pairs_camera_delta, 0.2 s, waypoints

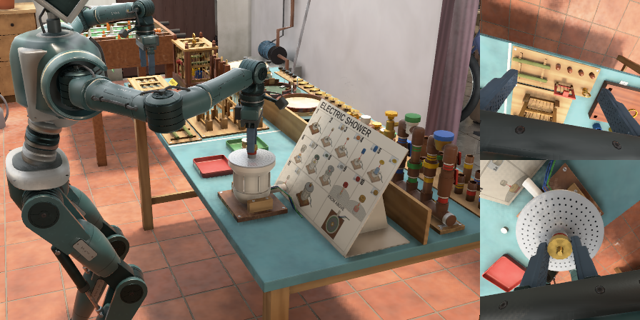R 32 -40 1588, 0 91 41, -16 40 -90, 31. L -334 -336 2084, 0 91 41, -39 -37 84, 110. Base. Camera 791, 0 -91 -41

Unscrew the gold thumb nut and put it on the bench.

R: position x=+0 y=+0 z=+1 rotation rx=+0.4 ry=-26.1 rz=-11.6 grip=-31 | L: position x=+0 y=+0 z=+0 | base forward=+0 left=+0 turn_left=+0.0
